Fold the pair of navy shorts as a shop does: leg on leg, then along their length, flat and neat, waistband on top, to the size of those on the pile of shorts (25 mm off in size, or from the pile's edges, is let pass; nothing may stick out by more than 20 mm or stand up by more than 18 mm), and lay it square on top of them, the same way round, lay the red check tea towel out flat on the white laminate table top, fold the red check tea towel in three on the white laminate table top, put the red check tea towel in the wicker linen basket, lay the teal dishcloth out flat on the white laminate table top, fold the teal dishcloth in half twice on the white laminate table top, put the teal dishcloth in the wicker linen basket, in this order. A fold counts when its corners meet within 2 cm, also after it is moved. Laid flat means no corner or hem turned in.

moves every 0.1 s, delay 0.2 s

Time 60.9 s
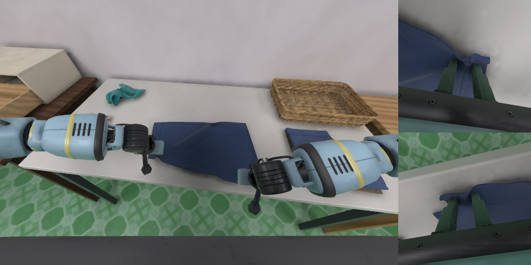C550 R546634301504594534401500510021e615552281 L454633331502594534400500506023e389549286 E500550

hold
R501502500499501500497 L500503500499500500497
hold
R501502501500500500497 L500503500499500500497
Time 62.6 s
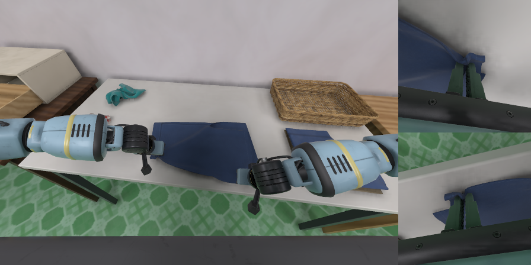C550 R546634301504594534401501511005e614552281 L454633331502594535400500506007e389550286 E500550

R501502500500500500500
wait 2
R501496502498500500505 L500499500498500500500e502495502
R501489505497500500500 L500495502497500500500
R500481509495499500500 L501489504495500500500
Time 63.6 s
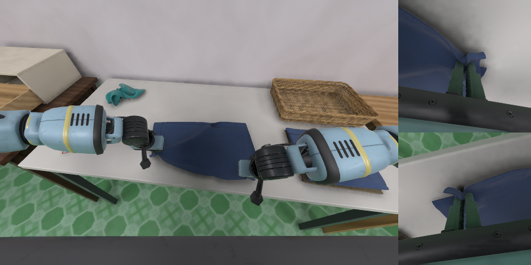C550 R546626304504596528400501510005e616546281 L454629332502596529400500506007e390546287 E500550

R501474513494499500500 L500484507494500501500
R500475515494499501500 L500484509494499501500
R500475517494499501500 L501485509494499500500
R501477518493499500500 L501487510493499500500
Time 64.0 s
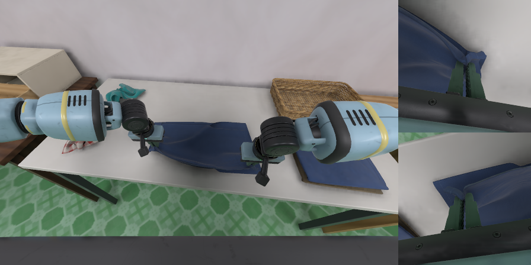C550 R547614309502598519400501508005e617538280 L454622335501598520400500506007e391542288 E500550

R501479519492499500500e492487505 L500488511492499501500
R501479520492499500500 L501488511493499501500
R501480520493498500500 L501487511494499500500
R501480521494498500500 L501487511493500500500
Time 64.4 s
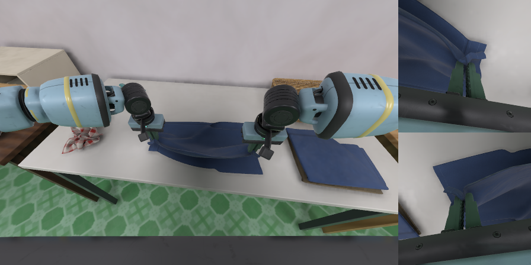C550 R547604317501600509400500506005e615533281 L455616340500600509400500505007e396540290 E500550

R500479521494499500500 L501487511493500500500e516494508
R501479520494499500500 L501488511494499500500
R501479520494499500500 L500487512494499500500
R501479520494499500500 L500487511494499501500
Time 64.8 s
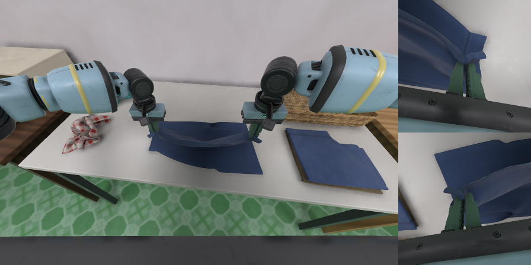C550 R547596327501600499400501504005e610530285 L455611345500600499400500504006e401538293 E500550

R500480520494499500500 L501487511494499501500
R501484517495499500500 L501490509495499500500
R501488512496500500500 L500493507496499500500
R500493506
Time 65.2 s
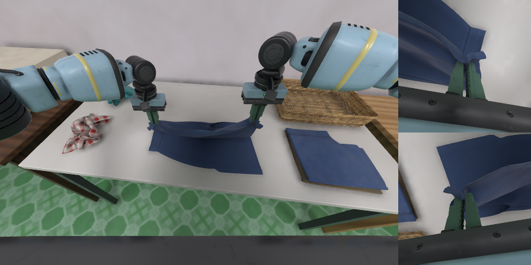C550 R548587335500599489400501503005e603528288 L455605350500599490400500503006e408537296 E500550

hold
L500500500
hold
B501500500
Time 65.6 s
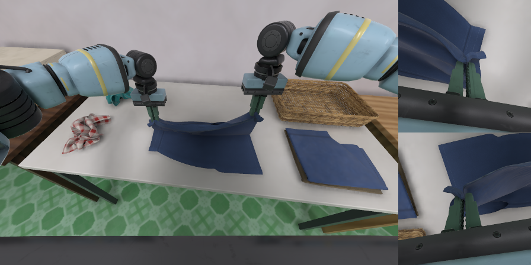C550 R548583339500599486400501502005e600527290 L455603351500599486400500502006e412537297 E500550

B508500500
B522500500
B536500500
B542500500
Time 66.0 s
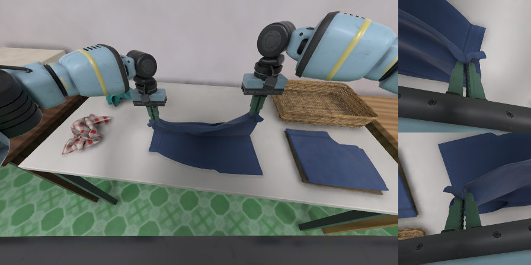C549 R548583339500599486400501503005e600527290 L456603352500599487400500502006e412537297 E500550

B537500500
B523500500
hold
hold
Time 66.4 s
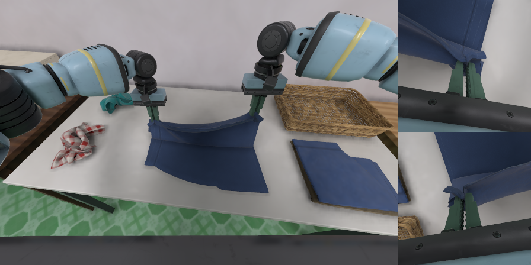C550 R548584338500599485400501503005e600527287 L455604351500599486400500502006e412537294 E500550

hold
hold
hold
hold
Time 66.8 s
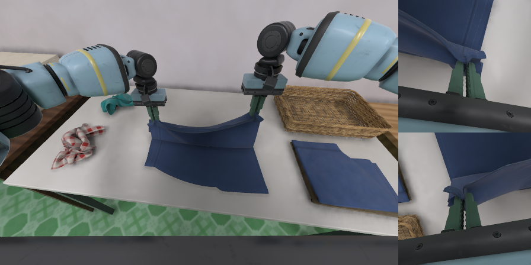C550 R548583339500599486400501503005e600527291 L456603352500599487400500502006e412537298 E500550

hold
hold
hold
hold
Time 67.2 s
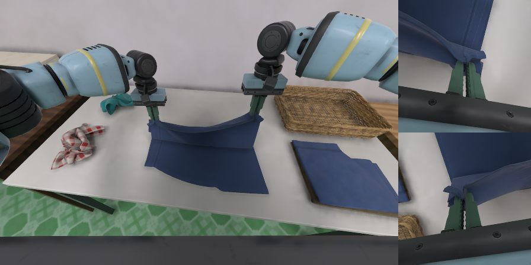C550 R548584339500599486400501503005e600527290 L455603352500599487400500502006e412537297 E500550

hold
hold
hold
hold
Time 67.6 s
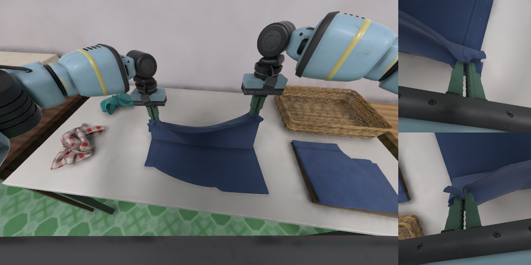C550 R548584339500599486400501503005e600527290 L455603352500599486400500502006e412537297 E500550

hold
hold
hold
hold
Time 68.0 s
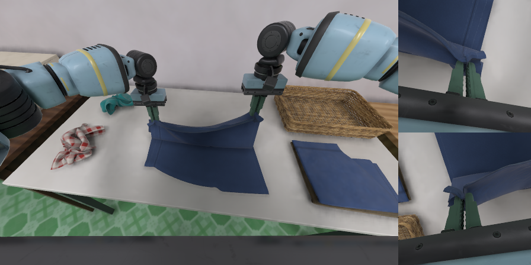C550 R548584339500599486400501503005e600527290 L455603352500599486400500502006e412537297 E500550

hold
hold
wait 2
R501497503499500500500 L500497501499500500500
R501493506 L500494503
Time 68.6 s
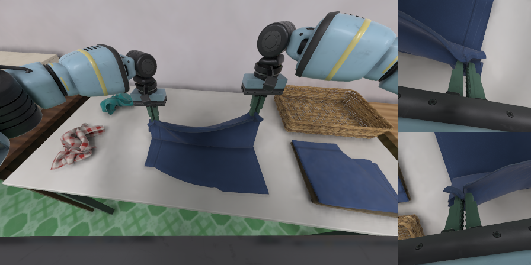C550 R548584339500599486400501503005e600527290 L455603352500599486400500502006e412537297 E500550

R501488510498499500500 L501491505498500500500
R501485513497499500500 L501488506497499500500
R502485515497500500500 L501487507496499500500
R502485514497499500500 L500487507497500500500
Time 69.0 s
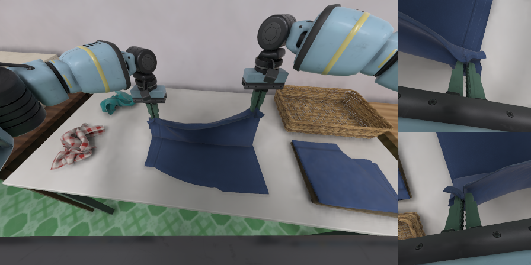C550 R548580342500599483400501502005e597526291 L456601353500599484400500502006e414537298 E500550

R502484514497499500500 L501487507497500500500
R502484514497499500500 L501487506497499500500
R502485515497499500500 L501487506497499500500
R502485514497500500500 L500487506497500501500
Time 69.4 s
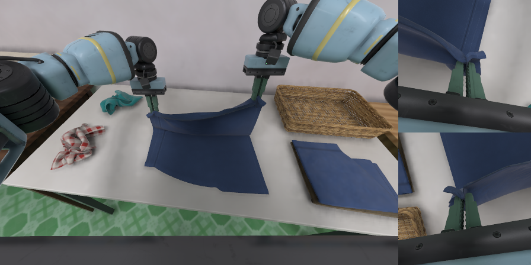C550 R549573348500598479400500501005e590525294 L456595356500598479400500501006e420536299 E500550

R502487511498500500500 L500490506497500501500
R502491508499499500500 L500493504
R501495504 L500497502499500500500
hold
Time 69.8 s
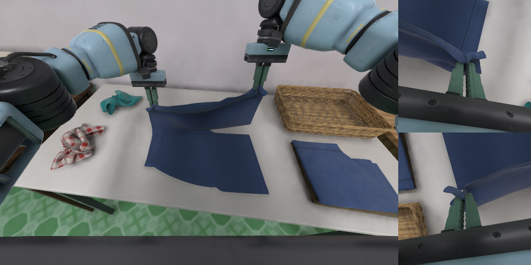C550 R550567354500597475400500500005e580524296 L456590359500597475400500500006e428535300 E500550

R500500500
hold
hold
hold
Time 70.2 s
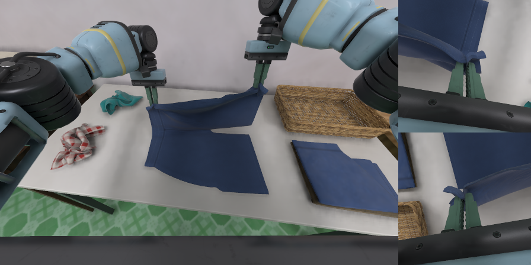C550 R550567354500597475400500500005e577523297 L456590359500597474400500500006e431535301 E500550

hold
R500500500499500500500
hold
R500500500500500500500
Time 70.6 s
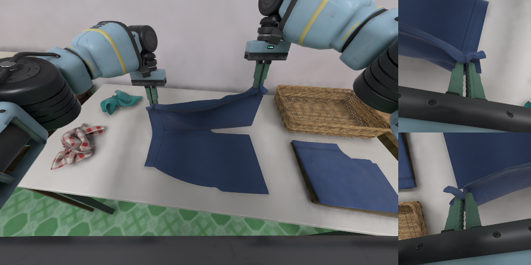C550 R550567354500597475400500500005e577523297 L456590359500597474400500500006e431535301 E500550

hold
hold
hold
hold
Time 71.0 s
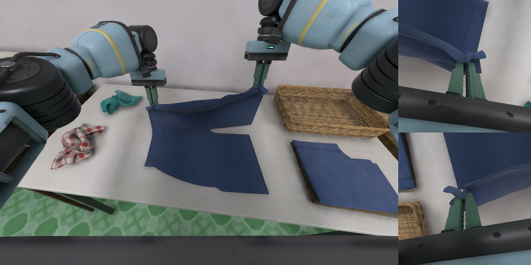C550 R550567354500597474400500500005e577523297 L456590359500597474400500500006e431535301 E500550

hold
hold
R500502497 L500501498
R500506495499500500500 L500504496499500500500
